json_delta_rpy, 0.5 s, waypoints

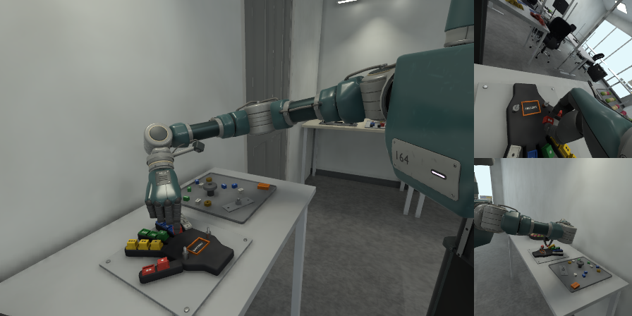R 546 -117 83, -3 7 -100, -32 94 7, 3, tips 16 33 124, 16 58 125, 7 45 63, -10 42 56, -22 42 51. Base. Camera 385 355 407, 2 -95 -31, -100 -1 -3

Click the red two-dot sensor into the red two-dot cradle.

{"arm": {"position": {"x": 44.4, "y": 81.2, "z": -13.3}, "rotation": {"roll": 0.1, "pitch": -0.4, "yaw": -5.4}, "grip": 0.00, "thumb": {"thumb_x": 0.5, "thumb_y": 9.3, "thumb_z": -2.6}, "index": {"index_x": 1.6, "index_y": -7.6, "index_z": -2.6}, "ring": {"ring_x": -0.1, "ring_y": 0.2, "ring_z": -0.1}, "little": {"little_x": 0.6, "little_y": -0.8, "little_z": 0.5}}, "base": {"forward": -0.4, "left": -0.8, "turn_left": 0.0}}
